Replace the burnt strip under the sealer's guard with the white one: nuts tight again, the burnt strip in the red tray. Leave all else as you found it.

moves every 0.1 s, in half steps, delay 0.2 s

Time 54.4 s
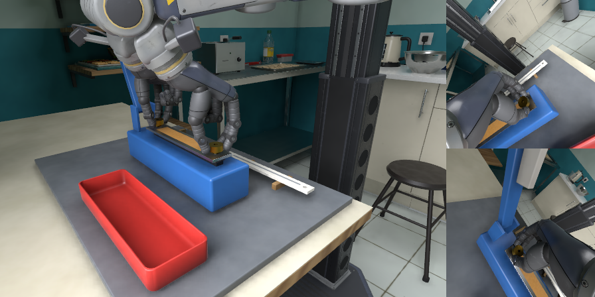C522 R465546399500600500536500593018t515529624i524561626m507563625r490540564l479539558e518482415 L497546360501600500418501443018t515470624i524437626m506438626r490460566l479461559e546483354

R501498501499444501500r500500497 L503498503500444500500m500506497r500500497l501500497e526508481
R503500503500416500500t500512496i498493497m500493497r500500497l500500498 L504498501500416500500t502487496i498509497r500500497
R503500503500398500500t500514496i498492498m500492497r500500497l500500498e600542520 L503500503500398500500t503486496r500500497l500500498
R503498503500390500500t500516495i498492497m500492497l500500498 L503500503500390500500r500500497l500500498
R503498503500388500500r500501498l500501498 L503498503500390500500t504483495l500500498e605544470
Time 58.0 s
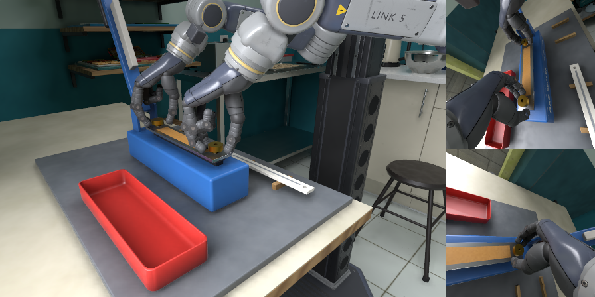C522 R465547398501600500400501504030t515524624i523569626m506569626r490540563l478540557e559505434 L497547360501600500581499441030t515476624i524431625m506431625r490460563l478460556e590503344

R497498503500604500500r500500502 L502498504500604500500l500500502e402450496
R497498503500604500500r500500502l501500501 L500498503499604501500l501501502
R499498504500604500500e408446446 L500498503500604503500
R499498504500604500500 L500498506500604500500
R500498506500606500500l500499501 L502498504500604500500m501500500
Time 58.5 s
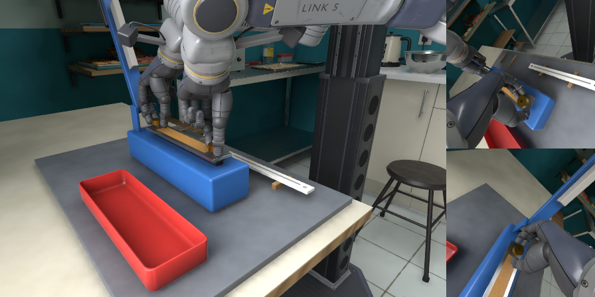C522 R465547398500600500447500585030t515524624i523569626m506569626r490540565l479540559e542493420 L497546360500600500496500400030t515476624i524431625m506431625r490460566l478461559e564491345

R502498504500602500500e392452481 L502498504500600500500e416460542
R502498504500584500500 L502498504500584500500
R503498503497562500500 L501498501499562501500
R503498503497534500500 L504498501499534501500
hold
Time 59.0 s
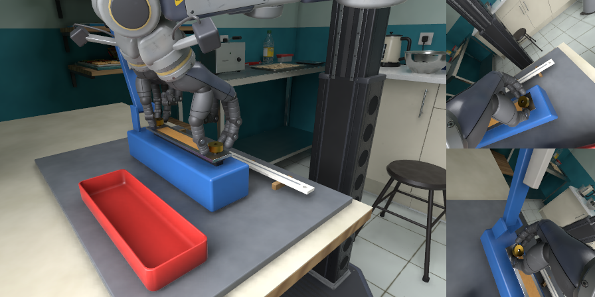C522 R464546399500600501532499595030t515524624i523569626m506569626r490540566l479539560e518483416 L497546360500600501421501439030t515476624i524431625m507431625r490460566l479461559e546483353

hold
L501500501
hold
Rt500504500i500495500m500495500 Lt500497500i500503500m500504500
Rt500505500i500494500m500494500 Lt500496500i500504500m500505500
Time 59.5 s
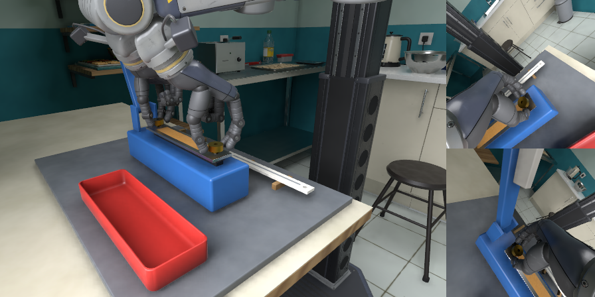C522 R465546398500600500541500591030t515524624i523569626m506569626r490540566l479539560e517482416 L497546360500600501415500447030t515476624i524431625m507431625r490460566l479461559e546483354

Rt500505500i500494500m500494500 Li500504500m500505500
Rt500504500i500494500m500494500 Lt500496500i500504500m500505500
Rt500503499i500497499m500498499 Li500504500m499500500
Rt500509497i499495498m500496497r500500498l500501498 Lt500499500i500504500
Rt501516495i499493497m500494496r500500497l501500497 Lt501498500i500501500m500503499
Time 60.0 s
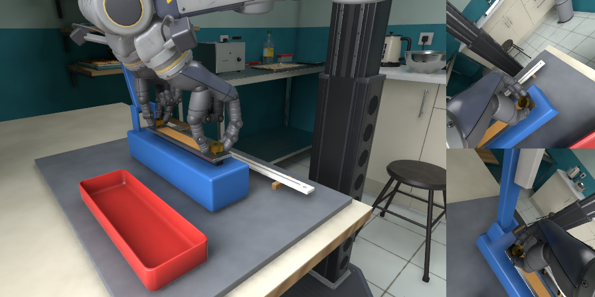C522 R465546399500600500540500591020t515528625i524563626m506563626r490540566l479539560e517482416 L497546360500600500415500447021t515472624i524436625m507436626r490460566l479461559e546483354

Rt501517495i499492497m500493497r500500497l501501497 Lt501492498i499503499m500506498r500500499l500500499
R503498503500496500500i499491497m499492497r500500497l501501497 L503500503500496500500t501491497i499504498m500506498r500500497l501500497
R502498504500472500500r500500497 L503500503500474500500t501490497i499505498m500506498
R502498504500444500500r500500497l500500498e545512499 L503498503500444500500t501490497m500506498r500500497l501499497
R503498503500418500500r500500497l500500498 L503498503500418500500r500500497e547518470
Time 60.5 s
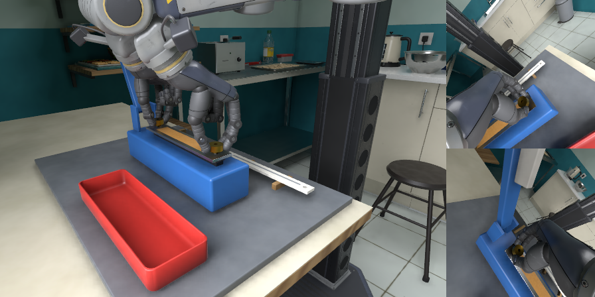C522 R465546398500600500537500593017t515530624i524562625m506562625r490540562l479540556e519484416 L497546360500600500417500444019t515470624i524437625m506436625r490460564l479461557e547484353

R503498503500400500500 L503498503500400500500l500500498
R503498503501392501500t501516495r500501497l500501498 L503498503500390500500t502489498i499505499m500507498r500500497l500500498
R503498503501390501500 L501498501500388500500t502487497i499506499l500500498e601546469
R503498503500388500500 L500500503500390500500t502486496i499507498m499508497r499499497l500499498
R500498503500388500500t499516495r499501499l500501498e578546554 L502500504500390500500t502486495m499509496l500499498e606548493
